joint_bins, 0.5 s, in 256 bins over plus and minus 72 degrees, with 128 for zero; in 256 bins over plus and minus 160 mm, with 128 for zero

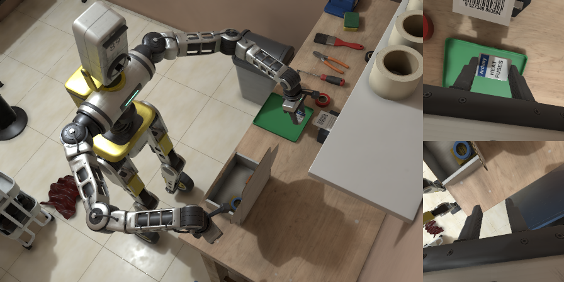R joints 85 38 -67 68 89 -95 -40, 567 -229 220, 9 24 -97, 94 -35 0, 40. L joints 68 48 -67 66 70 -76 15, 587 375 78, 26 0 -97, 0 -100 0, 51. Torso joints 484. Base. Camera 901 -566 1560, -33 39 -86, 85 52 -9

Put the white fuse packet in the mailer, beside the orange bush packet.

128 128 128 128 128 128 128 92 126 131 127 171 121 116 167 97 128 128 128 128
